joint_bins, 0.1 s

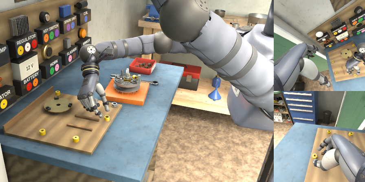R joints 81 8 -83 48 127 -75 -31, 556 65 45, -54 14 -83, 25 97 0, 18, tips 14 24 124, 15 70 125, 6 43 74, -10 40 66, -22 40 59. L joints 125 20 -75 65 -100 104 -132, 580 120 443, 0 0 -100, -100 -9 0, 96, tips 15 12 123, 21 -106 124, 4 -106 125, -13 -107 122, -28 -104 102. Torso joints 604. Base. Camera 331 877 570, 12 -88 -46, -98 -17 6

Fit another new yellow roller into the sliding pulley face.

128 128 128 127 128 128 128 48 128 128 128 128 128 128 128 128 128 128 128 128 128 128 128 128 128 128 128 128 128 128 255 128 128 128 128 128 128 128 128 128 128 128 128 128 128 128 128 128 128 128
